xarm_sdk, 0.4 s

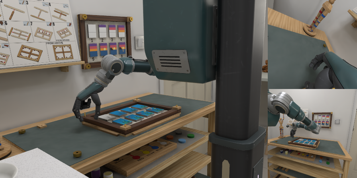R 449 66 74, -1 1 -100, 58 81 0, 40, tips 15 19 124, 24 74 126, 6 75 125, -10 40 66, -22 39 59. Base. Camera -322 611 357, 68 -71 -19, -73 -69 -4
arm.set_servo_cartesian([448.7, 66.5, 73.8, 180.0, -0.5, 144.4])
arm.set_gripper_position(356)
arm.move_thumb(15.1, 19.3, 124.3)
arm.move_index(23.9, 74.5, 125.6)
arm.move_middle(6.0, 74.6, 125.4)
arm.move_ring(-9.9, 40.3, 66.2)
arm.move_little(-21.7, 39.4, 59.3)
base.move(0.0, 0.0, 0.0)

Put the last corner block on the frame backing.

arm.set_servo_cartesian([556.8, 113.9, 74.1, 179.9, 0.0, 117.4])
arm.set_gripper_position(358)
arm.move_thumb(14.8, 18.9, 124.3)
arm.move_index(23.9, 73.8, 125.6)
arm.move_middle(6.0, 74.6, 125.3)
arm.move_ring(-10.0, 40.3, 65.9)
arm.move_little(-21.5, 39.4, 58.9)
base.move(0.0, 0.1, 0.0)
